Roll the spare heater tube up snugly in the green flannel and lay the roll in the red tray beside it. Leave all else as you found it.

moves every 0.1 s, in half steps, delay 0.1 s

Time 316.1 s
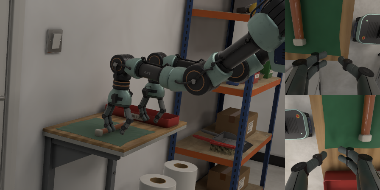C511 R519613717500600500412500547026t500478646i512521647m488521646e594550690 L489613661500600500588500452026t500522646i512479646m488479646e554551614

R492530482 L507532512
R499530494 L507530503
R502528496 L504526500
R504518500 L503514498
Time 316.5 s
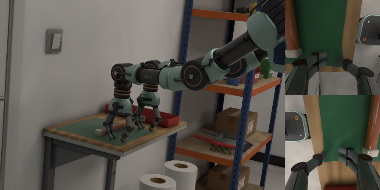C511 R516621712500600500412500547026t500478646i512521647m488521646e591547689 L490621665500600500588500453026t500522646i512479646m488479646e552548616

R506510499
hold
hold
R504506500 L502506499t500502501i500499501m500499501
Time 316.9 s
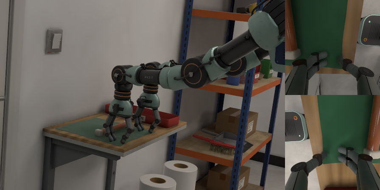C511 R516622712499600500412499547025t500478645i512521647m488521646e590545690 L491622665500600500588500453025t500521645i512479646m488479646e551547616

R504504500t500504500i500496500m500496500 L502504499t500497501i500503501m500503501
R503502498i500495500 L502502499t500496501i500504501m500504501
Rt500505500m500496500 Lt500495500i500504500m500504500
Rt500504500i500495500m500496500 Lt500494500i500505500m500505500
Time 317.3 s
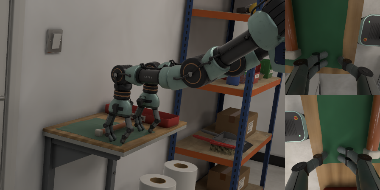C511 R516622712500600500412500547021t500481645i512519647m488519646e590546690 L490622665500600500588500453021t500520646i512481647m488481647e551547616

R506502499t500504500i500495500m500496500 Lt500494500i500506500m500505500
Rt500504500m500496500 Lt500495500m500505500
Rt500504500i500495500m500496500 Lt500495500i500505500m500505500
Rt500504500i500495500m500496500 Lt500495500i500505500m500505500
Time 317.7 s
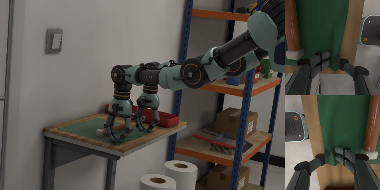C511 R516622712500600500412500547011t500486645i512514646m488514646e591546689 L490622665500600500588500453009t500513646i512487647m488487647e551547616

Rt500504500m500496500 Lt500495500i500505500m500505500
Ri500496500m500496500 Lt500495500i500505500m500505500
Rt500503500i500496500m500496500 Lt500495500i500505500m500505500
Rt500503500i500496500m500496500 Lt500496500i500505500m500505500
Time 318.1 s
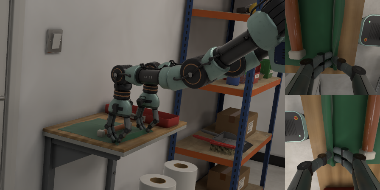C511 R516622712500600500412500547002t500490645i512509646m488510646e591546689 L490622665500600500588500453000t500507645i512492647m488492647e551547616

Rt500503501i500496501m500496501 Lt500495500i500506500m500506500
Rt500503501i500496501m500496501 Lt500499499i500507499m500507499
Rt500504500i500495500m500495500 Lt500494498i500505498m500505498
Rt500506499i500494499m500494499 Lt500490495i500508496m500508496
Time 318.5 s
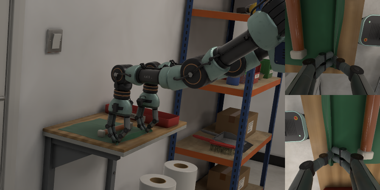C511 R516622712499600500412499547000t500493646i512506647m488506647e591546689 L490621665499600500588501453000t500506647i512494648m488494648e551547616

Rt500504498i500496498m500496498 Lt500488495i500508496m500508496
Rt500507497i500493497m500494497
R506504499t500510495i500491496m500491496 L506504494
R510498497494500501500 L509498492502500499500
R514490496489500504500 L513490490503500498500
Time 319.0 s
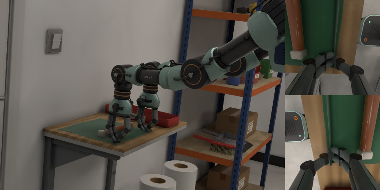C511 R516621712499600500412500547000t500493646i512504647m488505647e591546689 L490621665500600500588501453000t500506646i512495648m488495648e552547616

R519480496486500508500 L514480489507500496500
R518474494485500509500 L514474489510500494500
R519470493483500510500 L516470488515500491500
R516470495482500508500 L513470487517500490500
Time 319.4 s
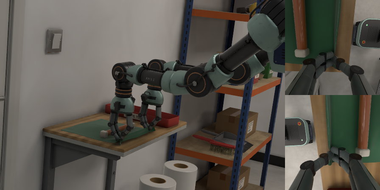C511 R518618710494599489412500548000t500493646i512504647m488505647e596553689 L493618664503600507588500453000t500506646i512495648m488495648e555553613

R511482496487500505500 L508480490512500493500
hold
R503498501
hold
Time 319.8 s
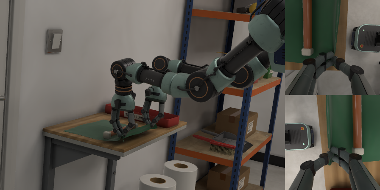C511 R520615710490598482412500547000t500493646i512504647m488505647e600556690 L494615663507599514588500453000t500506646i512495648m488495648e556556610

L502498499
hold
R504498500
hold
hold
R503498501
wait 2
R485486509501500506500 L485486506505500504500
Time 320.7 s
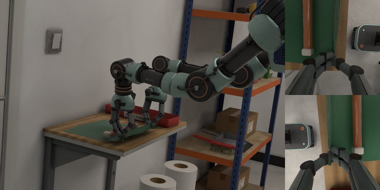C511 R520615710491598482412500547000t500493646i512504647m488505647e600556690 L494615663507599513588500453000t500506646i512495648m488495648e556555610

R467474519504498511500 L465474516508500509500
R451472527508498518500 L450472525512500516500
R446480530510500524500 L445482528515500521500
R446490530513500530500 L446492527515500526500
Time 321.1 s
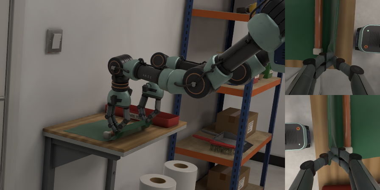C511 R513611713484597485412493547000t500493646i512504647m488505647e597553692 L488611666501598518588508453000t500506646i512495648m488495648e553553610

R453500526516500530500 L453500523515500529500
R463512520517500529500 L465512519516500530500
R472518516515500529500 L473518514516500528500
R486514508508500518500 L486514508510500517500
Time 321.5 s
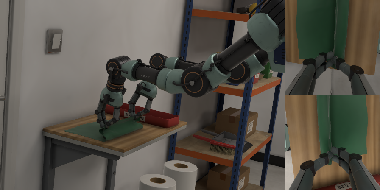C511 R502612719465593494416471545000t500493646i512504647m488505647e597553693 L477612672483594529584529455000t500506646i512495647m488495648e553553610

hold
L502500499
hold
Rm500492497
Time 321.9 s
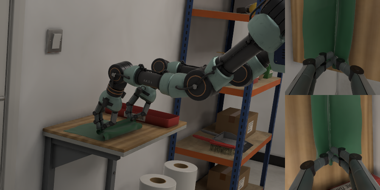C511 R500613721458591497418463544000t500493646i512504647m488505647e599555692 L475613673476591533582537456000t500506646i512495647m488495648e555555609

Rt500505497i500497497m500496497 Lt500494496i500504497m500504497
Rt500497499i500504499m500504499 Lt500503499i500496499m500497499
Rt500492499i500510499m500509499 Lt500509499i500491499m500491499
Rt500491500i500510500m500510500 Lt500510500i500490500m500491500
Rm500507500
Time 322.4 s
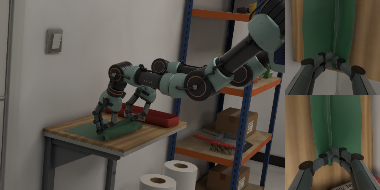C511 R500613721457590498418463544000t500491645i512507646m488508646e599555692 L475614673476591533582537456000t500508645i512492646m488492646e555555609

Li500497500
Rt500499500i500501500 Lt500501500m500499500
R502498499t500496500i500504500m500504500 L500498500t500503500i500497500m500496500
R490500503 L490500506t500503500
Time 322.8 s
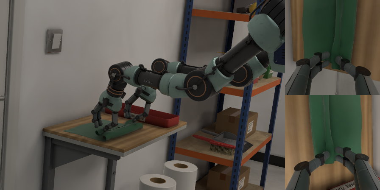C511 R500613721457590498418463544013t500484645i512515647m488514646e599555692 L475614673476591533582537456013t500516646i512486646m488486647e555555609

R478502511i500503500 L479502512t500503500
R470502516 L472502516t500503500
R472500516t500495501i500503500m500503500 L471500515t500506500i500496500m500497500
R485480509503502501500t500495501i500503500m500503500 L480480509499498503500t500505500m500497500
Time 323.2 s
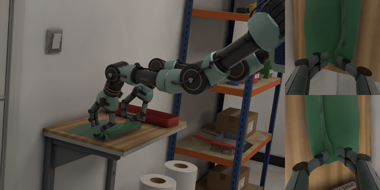C511 R496614723458590498418463544018t500482645i512518647m488518646e595549695 L471614675476591533582537456019t500518645i512483647m488482647e550550611

R501456502505502497500t500497500 L496460500497498502500t500502500
R528452493506502490500t500499500 L519452484492498498500
R547458493503502482500 L534456471487498494500
R565484492501502474500 L546480456480496486500
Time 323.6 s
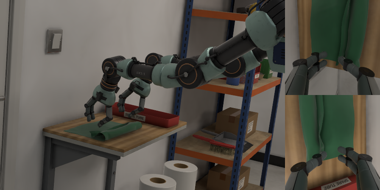C511 R495608724460592500417464544026t500478645i512521647m488521646e593548695 L469608676476592530582536456026t500522645i512479647m488479647e549548612

R574498496499504468500 L550498447474498480500
R579512495498504462500 L553510441471498475500
R577510496499502463500 L554510442473498474500
R570508496498502466500 L550508447475496478500
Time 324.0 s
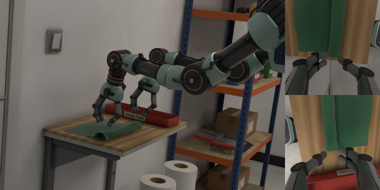C511 R510607723481598501413482546026t500478645i512521647m488521646e596551692 L479607665487598514586518453026t500522645i512479647m488479647e552551612

R558506496498502473500 L540506458481498483500
R536500497500502484500 L524502474489500490500
L510500489495500496500
hold
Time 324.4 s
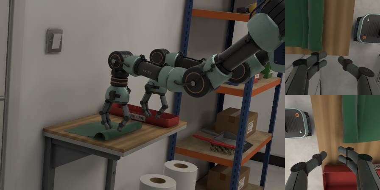C511 R522609722499600500412499547026t500478645i512521647m488521646e597552692 L487609656499600501588501453026t500522645i512479647m488479647e554553611

hold
hold
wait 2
L503498501
hold
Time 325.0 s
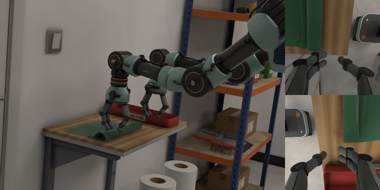C511 R522609722500600500412500547026t500478645i512521647m488521646e597552692 L487609656500600500588500453026t500522645i512479647m488479647e553552611

hold
hold
B503500500
B510500499
B521501499
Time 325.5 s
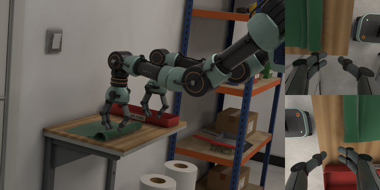C511 R522609722500600500412500547026t500478645i512521647m488521646e596552692 L487609657500600500588500453026t500522645i512479647m488479647e553552611

B533502498
B543502498
B551502497
B555502497
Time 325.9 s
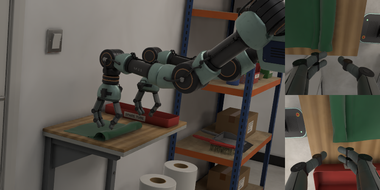C511 R512609728499600500412499547026t500478645i512521647m488521646e585552698 L477609662499600500588501453026t500522645i512479647m488479647e542552617

B556502497
B555502497
B551502497
B544502497
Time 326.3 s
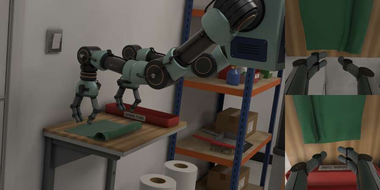C511 R492609739500600500412500548026t500478645i512521647m488521646e566552708 L456609674500600500588500452026t500522645i512479647m488479647e522552628

B535501498
B525501498
B514500499
hold
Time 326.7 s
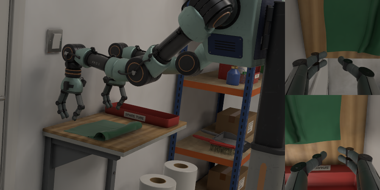C511 R478609747500600500413500549026t500478645i512521647m488521646e553552715 L442609682500600500587500451026t500522645i512479647m488479647e508553635

hold
hold
hold
hold
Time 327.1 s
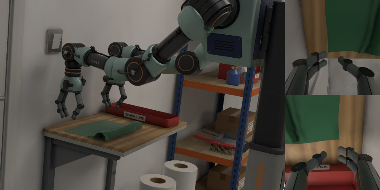C511 R479608747499600500413499549026t500478645i512521647m488521646e552552716 L442609683500600500587501451026t500522645i512479647m488479647e507553636

hold
hold
hold
hold
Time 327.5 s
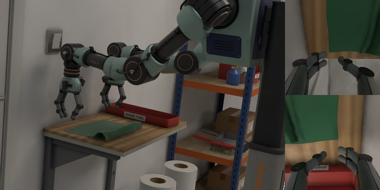C511 R478609748500600500413500549026t500478645i512521647m488521646e552552716 L441609683500600500587500451026t500522645i512479647m488479647e507552636

hold
R493508481498500501500 L511512510
R483520461 L519524519
R478528445497500502500 L526534524
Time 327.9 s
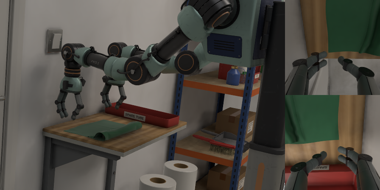C511 R478609747499600500413500549026t500478645i512521647m488521646e552552716 L442610683500600500587500451026t500522645i512479647m488479647e507552636

R477530444497500502500 L524534520500500500500
R484532458 L518532514
R491532475498500501500 L510528508
R498532489 L504526502
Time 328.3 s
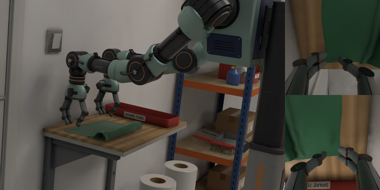C511 R473616736499600498413500549026t500478645i512521647m488521646e549550712 L446617688500600500587500451026t500522645i512479647m488479647e509552639

R501530497 L503524501
R503518501 L503514498
hold
hold
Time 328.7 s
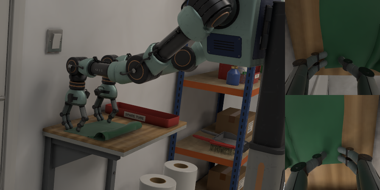C511 R472622735498600497413500549025t500478645i512521646m488520646e548548712 L447622688500600500587500451025t500522645i512479646m488480647e509551639

Rt500504500i500496500m500497501 Lt500496500i500504500m500504500
Ri500495500 Li500505500m500505500
Rt500505500m500496500 Lt500496500
Rt500505500i500495500m500496500 Lt500496500i500505500m500505500
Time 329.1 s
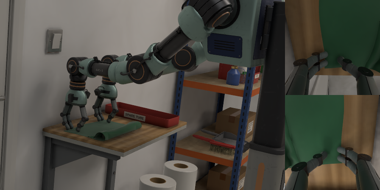C511 R472622735498600497413500549021t500480645i512518647m488518646e548548712 L447622688500600500587501451021t500519645i512482646m488482646e509551639

Rt500505500i500495500m500496500 Lt500496500i500504500m500504500
Rt500504500i500495500 Lt500496500i500504500m500504500
Rt500504500i500495500m500496500 Lt500496500i500504500m500504500
Rt500504500i500495500 Lt500496500i500504500m500504500
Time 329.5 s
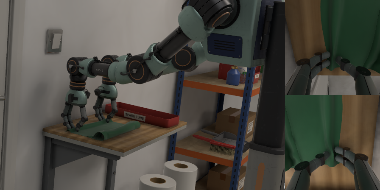C511 R472622735498600497413500549010t500485645i512513647m488514646e548548712 L447622688500600500587500451011t500515645i512487646m488487646e509551639

Rt500504500i500495500m500497501 Lt500496500i500504500m500504500
Rt500504500i500495500m500497501 Lt500496500i500504500m500504500
Rt500504501i500495500m500497501 Lt500496501i500504501m500504501
Rt500504500i500495500m500496500 Lt500496501i500504501m500504501
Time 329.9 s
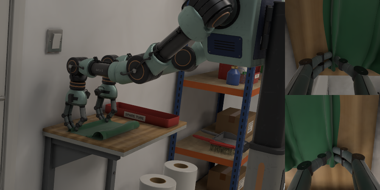C511 R472622735498600497413500549001t500490645i512507647m488510646e548548713 L447622688500600500587500451002t500510645i512491646m488492646e509551639

Rt500504500i500495500m500496500 Lt500496500i500504500m500504500
Rt500505500i500495500m500496500 Lt500495500i500505500m500505500
Rt500501500m500496500 Lt500494500i500506500m500506500
Ri500498499m500495500 L501504497t500496499i500503499m500503499
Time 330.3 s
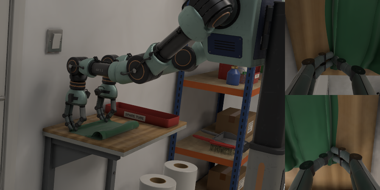C511 R472621735498600497413500549000t500492646i512504648m488507647e548548713 L447622688500600500587500451000t500508646i512494647m488495647e509551639

Rt500500499m500494500 Lt500491496i500507497m500507497
Rt500505498i500495498m500498499 Lt500488494i500510495m500510495
Rt500509497i500493497m500497498 Lm500510496
Rt500511496i500491497m500495497 Li500509496
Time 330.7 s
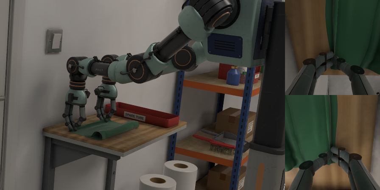C511 R472621735498600497413500549000t500492646i512504647m488504647e547548713 L447621688500600500587500451000t500507647i512496647m488495647e508551639

R506502499i500491496 L502502496
R508490497493500504500m500494497 L506490494
R512474497484500508500 L510474494
R523458495479500511500 L519458488505500497500
R531450490480500513500 L527450483512500493500
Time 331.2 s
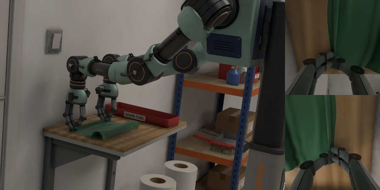C511 R472620735496600492413500549000t500492646i512503648m488505647e550551712 L447620688500600500587500451000t500507647i512496647m488496648e510553639

R535450485481500512500 L531450478518500491500
R533452484480500510500 L528452478520500490500
R521468489 L518470484512500493500
hold
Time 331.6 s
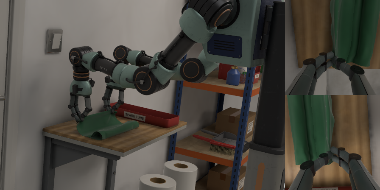C511 R478610732487597478413499549000t500492646i512503647m488505647e558559712 L453610685505599512587501451000t500507647i512496647m488496648e515560633

L500498500
hold
hold
hold
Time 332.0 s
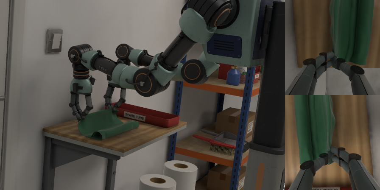C511 R479609732487596476413500549000t500492646i512503647m488505647e559560712 L453609684507599513587500451000t500507647i512496647m488496648e515560633

R521486489496500505500 L520486487506500499500
R541476479492500510500 L539476476512500497500
R565468469488498515500 L561468462521502496500
R579466460486498518500 L576466455524502497500
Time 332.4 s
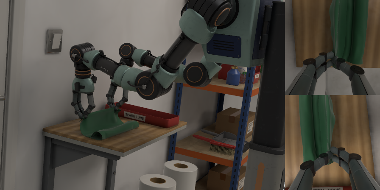C511 R483606730484595474413499549000t500492646i512503647m488505647e563563710 L457606682508598517587501452000t500507647i512496647m488496648e519563630

R587478455486498523500 L586478449526502500500
R591496453487498525500 L589496447527502502500
R584514457489498524500 L583514451527502502500
R575524461490496522500 L572526457524502504500
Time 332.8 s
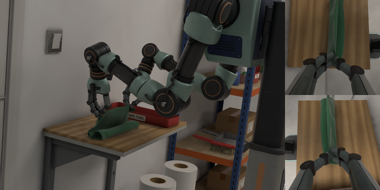C511 R499602721470589465413489548000t500492646i512503647m488505647e583574703 L473602673508593535587511451000t500507646i512496647m488496648e535574617

R556532470494498518500 L557532467519502504500
R542538476498498515500 L542538476513502506500
R530544484500498512500 L529544482510502505500
R525548487500498512500 L524548485510502505500
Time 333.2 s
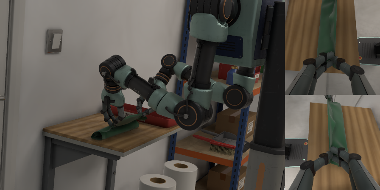C511 R511608714459582461415480548000t500493646i512503647m488505647e602578697 L486608666505588547585520452000t500507646i512496647m488496648e550578603

R521546489499500510500 L522546486509500506500
R521540489501500509500 L520542487509500506500
R515524493501500506500 L515524490
R508508497 L506508494
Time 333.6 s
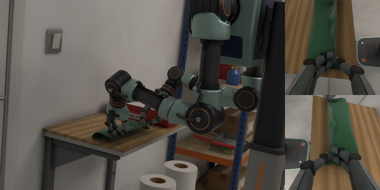C511 R516617711453579461416473547000t500493646i512503647m488505647e612578695 L490617664502585553584527453000t500507646i512496647m488496648e558577595

hold
hold
Lt500489495m500509496
Rt500506496i500496497m500498498 Lt500493496i500505497m500505497
